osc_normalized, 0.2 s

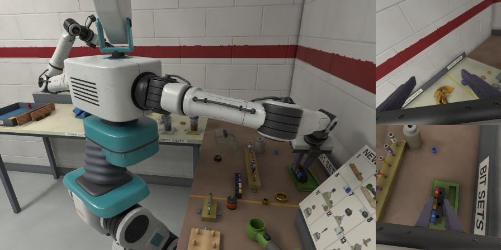R 490 -522 52, 32 22 -92, 58 -82 0, 27. L 359 482 467, 88 15 -45, 4 -97 -24, 128. Base. Camera -379 -713 564, 69 62 -38, 66 -75 -2

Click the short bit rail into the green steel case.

[-0.007, -0.003, -0.054, 0.007, -0.012, -0.002, 1.00, 0.000, 0.000, 0.000, 0.000, 0.000, 0.000, -1.00, 0.000, 0.000, 0.000]
